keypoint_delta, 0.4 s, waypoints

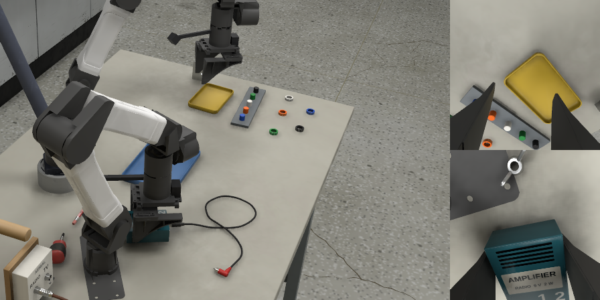R -96 1032 1251, 0 100 -1, -16 1 99, 73. L 25 944 1804, 0 100 -4, -27 4 96, 66. Camera 1052, 5 55 84, 100 -10 0

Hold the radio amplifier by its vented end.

R505498508496497504493503476 L503502450513500440491498524
